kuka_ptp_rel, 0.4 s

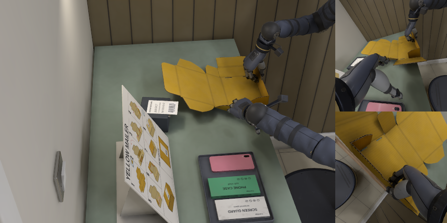R joints 18 35 -41 118 32 -91 20, 393 -156 840, -30 -20 -93, 82 45 -36, 0, tips 16 39 123, 22 53 124, 5 51 121, -12 52 122, -28 55 109. L joints 11 63 -28 114 97 -50 -27, 412 202 925, -14 -34 -93, -61 77 -19, 96, tips 15 12 123, 21 -106 124, 4 -107 125, -12 -107 122, -28 -105 102. Torso joints 754. Base. Camera 419 1452 2017, 17 -74 -65, -98 -21 -1

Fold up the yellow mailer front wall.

R: PTP_REL {A1 0.30, A2 -3.93, A3 -0.31, A4 -1.04, A5 -3.92, A6 -3.13, A7 7.19}
R: SET_index({index_x 0.7, index_y 0.1, index_z -0.3})
R: SET_middle({middle_x 0.3, middle_y -1.0, middle_z -0.9})
L: PTP_REL {A1 -5.85, A2 -0.47, A3 3.81, A4 -3.48, A5 9.19, A6 6.71, A7 11.79}
